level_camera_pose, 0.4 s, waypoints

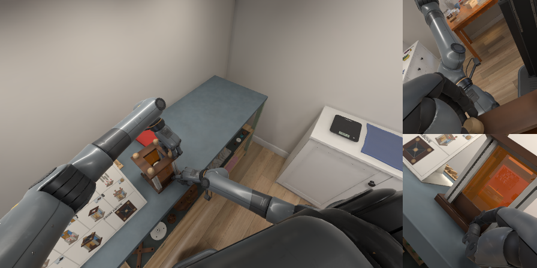R -85 796 357, -32 94 12, -87 -34 35, 0, tips 35 77 94, 30 110 120, 6 40 65, -13 37 60. L -136 602 402, -3 100 2, -86 -4 51, 22, tips 17 -26 124, 25 -65 124, 6 -64 124, -14 -42 56. Base. Camera 800, 0 76 65, 100 0 0
R479699339468594512413466535000t500500500i500500500m500500500r500500500 L466650351497600502414496551022t500500500i500500500m500500500r500500500 B500500500

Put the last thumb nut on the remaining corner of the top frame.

R479701339471595511412469535000i500488504 L466650351478597495405477478031t500504499i500495500m500494500r500502509
